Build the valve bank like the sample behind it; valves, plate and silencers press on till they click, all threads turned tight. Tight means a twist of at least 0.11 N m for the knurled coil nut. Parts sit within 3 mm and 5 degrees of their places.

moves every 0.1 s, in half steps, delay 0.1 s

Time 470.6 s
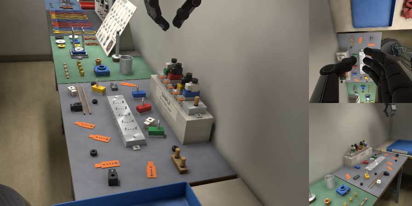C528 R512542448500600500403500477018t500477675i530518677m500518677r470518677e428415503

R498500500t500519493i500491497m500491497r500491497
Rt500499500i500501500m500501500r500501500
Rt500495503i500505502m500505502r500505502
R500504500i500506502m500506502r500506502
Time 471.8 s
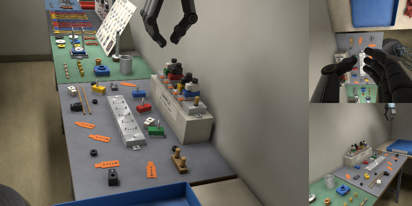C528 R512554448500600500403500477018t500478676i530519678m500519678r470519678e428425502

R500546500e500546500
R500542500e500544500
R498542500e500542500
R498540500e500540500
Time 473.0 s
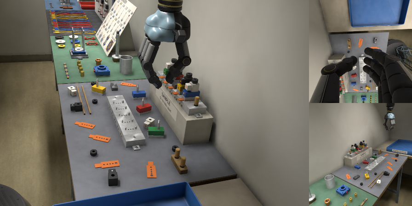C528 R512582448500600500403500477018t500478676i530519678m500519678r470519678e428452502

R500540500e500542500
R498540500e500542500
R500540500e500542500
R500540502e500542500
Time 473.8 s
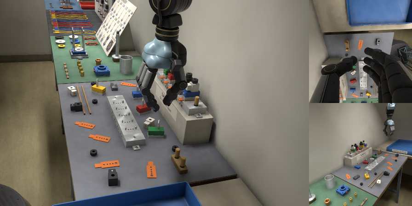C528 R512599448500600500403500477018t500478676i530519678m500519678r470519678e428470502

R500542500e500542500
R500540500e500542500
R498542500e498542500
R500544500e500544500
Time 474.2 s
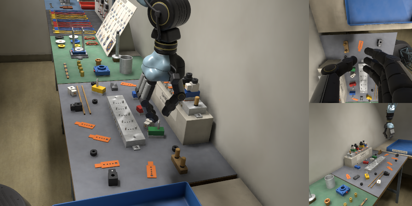C528 R512608448500600500403500477018t500478676i530519678m500519678r470519678e428479502

R500544500e500544500
R500542500e500544500
R498544500e500544500
R500542500e500542500
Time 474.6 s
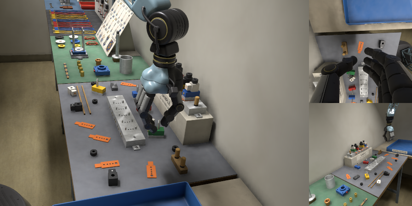C528 R512617448500600500403500477018t500478676i530519678m500519678r470519678e428488502

R500542500e500542500
R500540500e500542500
R498540502e500542500
R500536502e498540500
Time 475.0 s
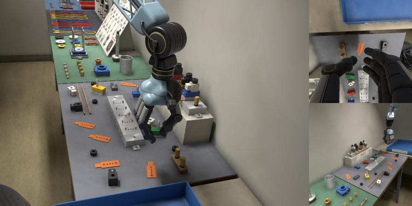C528 R512626448500600500403500477018t500478676i530519678m500519678r470519678e428497502

R500528500e496536501
R500520500e498526500
R500512500e500514500
hold
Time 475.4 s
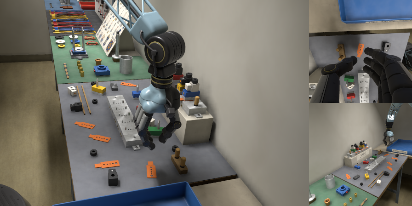C528 R512631448500600500403500477018t500478676i530519678m500519678r470519678e428504502

hold
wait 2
R500500502
R500500502500502500500
R498522504500508500500
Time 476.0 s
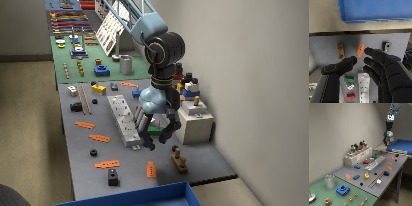C528 R512631449500600500403500477018t500478676i530519678m500519678r470519678e428504502

R497552506500514500500
R499572508500516502500
R501570508500516500500
R499556506500514500500
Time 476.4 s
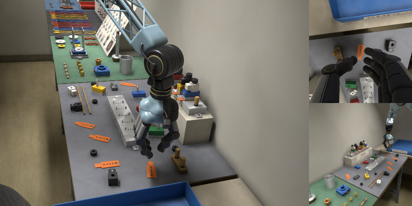C528 R511642450499600500401499486018t500478676i530519678m500519678r470519678e431509503

R498538504500510500500
R498520502
hold
R500500500
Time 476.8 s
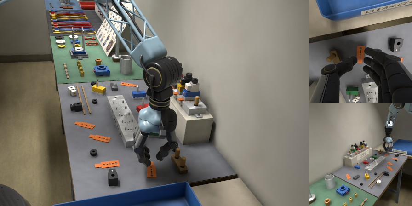C528 R511649450499600500400499492018t500478676i530519678m500519678r470519678e434514504

hold
R500502500
R498514500500502498500
R498528500
R498540500
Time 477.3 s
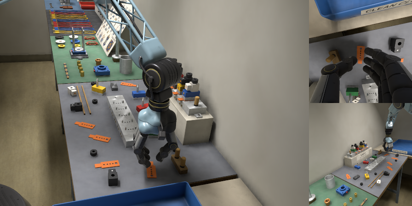C528 R511651450500600500400500492018t500478676i530519678m500519678r470519678e434514504

R500544500
R500536500
R500524502
R500512502
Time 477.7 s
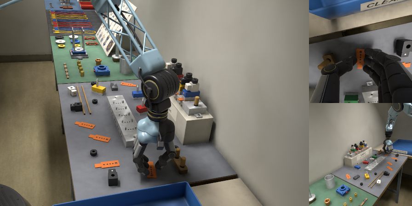C528 R511659450500600500400500492018t500478676i530519678m500519678r470519678e436519503

hold
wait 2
R498502500
R498506500
R498508500
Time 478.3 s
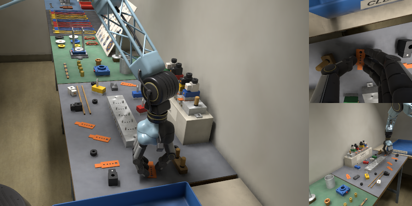C528 R511660450500600500400500492018t500478676i530519678m500519678r470519678e437520503

R500510500
R500510500
R500510498
R500500500
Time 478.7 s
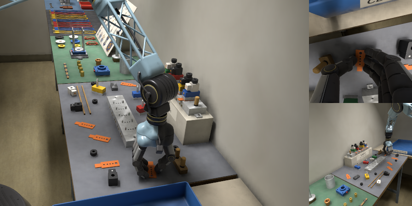C528 R511662450500600500400500492017t500479676i530519678m500519678r470519678e437521503

hold
hold
hold
hold
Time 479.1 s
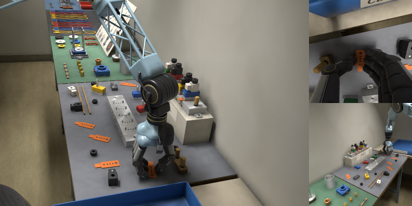C528 R511662451500600500400500492018t500478676i530519678m500519678r470519678e437521503

hold
Rt500502500i500498500m500498500r500498500
Rt500505500i500495500m500495500r500495500
hold
Rt500505500i500495500m500495500r500495500
Rt500505500i500495500m500495500r500495500
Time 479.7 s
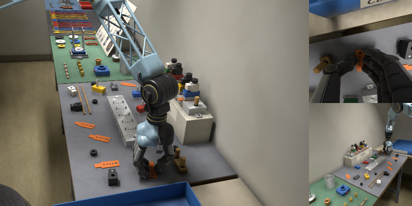C528 R511661450500600500400500492010t500482676i530515678m500515678r470515678e437520503

Rt500505500i500495500m500495500r500495500
Rt500501500i500499500m500499500r500499500
Rt500504498i500498499m500498499r500498499
Rt500507497i500497498m500497498r500497498
R500502500t500508496i500496498m500496498r500496498
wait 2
R500498500
R500486502
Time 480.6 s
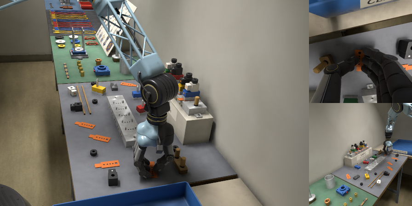C528 R511661450500600500400500493007t500483676i530514678m500514678r470513678e437520503

R498472504498496500500
R492462519498480500500
R485462536500462500500
R479466556500440500500
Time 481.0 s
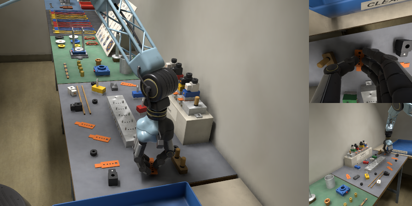C528 R510657452500600499401500487007t500483676i530514678m500514678r470513678e435517504

R473468569500424500500
R467472585500410502500
R462476592500402502500
R462482596500398502500
